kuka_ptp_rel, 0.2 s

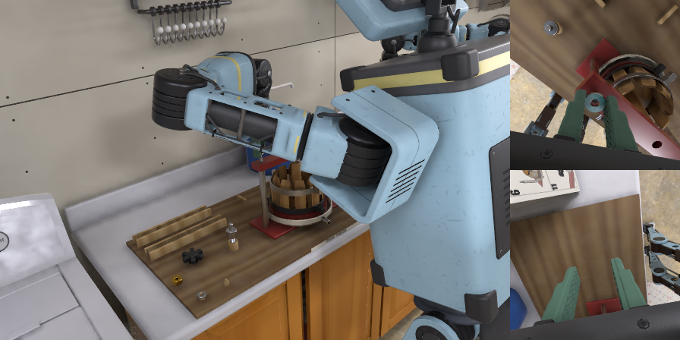R joints 134 70 -115 112 -78 90 -51, 401 -378 266, -1 1 -100, -100 -2 1, 38. L joints 122 37 -102 109 -76 85 99, 427 153 262, 1 0 -100, 49 -87 1, 22. Torso joints 497. Base. Camera -395 777 679, 73 -54 -42, -62 -78 -8

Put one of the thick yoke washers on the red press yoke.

L: PTP_REL {A1 -0.16, A2 0.08, A3 -0.09, A4 0.37, A5 -0.24, A6 -0.21, A7 0.29}
L: GRIP(0.0)
